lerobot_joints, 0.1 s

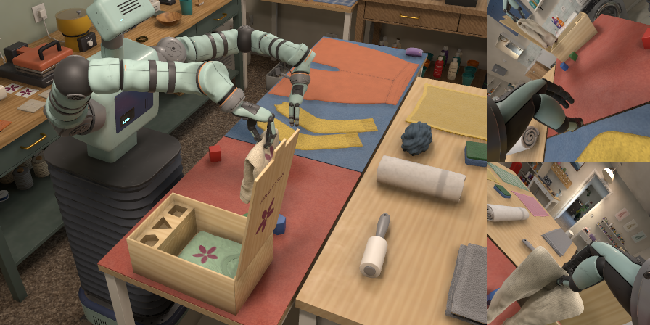R joints 143 59 -121 91 107 -50 69, 624 -146 318, 22 3 -98, 97 12 22, 2, tips 12 25 105, 18 39 105, 4 40 106. L joints 59 78 -42 95 138 -76 -25, 520 276 122, 3 -8 -100, -34 94 -9, 31, tips 13 -18 104, 18 -61 105, 3 -61 105. Torso joints 219. Base. Camera 1076 -1083 1004, -39 71 -58, 89 46 -3
{"right_j1.pos": 142.7, "right_j2.pos": 59.0, "right_j3.pos": -121.4, "right_j4.pos": 91.1, "right_j5.pos": 106.9, "right_j6.pos": -49.7, "right_j7.pos": 69.3, "right_grip.pos": 3, "right_thumb_x.pos": 11.6, "right_thumb_y.pos": 24.8, "right_thumb_z.pos": 104.7, "right_index_x.pos": 18.0, "right_index_y.pos": 39.3, "right_index_z.pos": 104.6, "right_middle_x.pos": 4.0, "right_middle_y.pos": 39.7, "right_middle_z.pos": 105.9, "left_j1.pos": 59.3, "left_j2.pos": 77.6, "left_j3.pos": -42.0, "left_j4.pos": 94.5, "left_j5.pos": 137.6, "left_j6.pos": -75.6, "left_j7.pos": -25.2, "left_grip.pos": 38, "left_thumb_x.pos": 12.6, "left_thumb_y.pos": -17.7, "left_thumb_z.pos": 104.4, "left_index_x.pos": 17.9, "left_index_y.pos": -60.7, "left_index_z.pos": 105.1, "left_middle_x.pos": 3.0, "left_middle_y.pos": -61.0, "left_middle_z.pos": 105.2, "t1.pos": 219.1, "forward.pos": 0.0, "left.pos": 0.0, "turn_left.pos": 0.0}

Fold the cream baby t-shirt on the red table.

{"right_j1.pos": 142.4, "right_j2.pos": 54.9, "right_j3.pos": -121.4, "right_j4.pos": 90.6, "right_j5.pos": 102.4, "right_j6.pos": -48.1, "right_j7.pos": 75.4, "right_grip.pos": 0, "right_thumb_x.pos": 15.5, "right_thumb_y.pos": 52.4, "right_thumb_z.pos": 93.6, "right_index_x.pos": 15.2, "right_index_y.pos": 23.1, "right_index_z.pos": 95.8, "right_middle_x.pos": 4.2, "right_middle_y.pos": 29.7, "right_middle_z.pos": 99.9, "left_j1.pos": 59.2, "left_j2.pos": 77.6, "left_j3.pos": -42.0, "left_j4.pos": 94.5, "left_j5.pos": 137.6, "left_j6.pos": -75.6, "left_j7.pos": -25.2, "left_grip.pos": 38, "left_thumb_x.pos": 12.7, "left_thumb_y.pos": -17.8, "left_thumb_z.pos": 104.4, "left_index_x.pos": 18.0, "left_index_y.pos": -60.7, "left_index_z.pos": 105.1, "left_middle_x.pos": 3.1, "left_middle_y.pos": -60.9, "left_middle_z.pos": 105.0, "t1.pos": 219.1, "forward.pos": 0.0, "left.pos": 0.0, "turn_left.pos": 0.0}
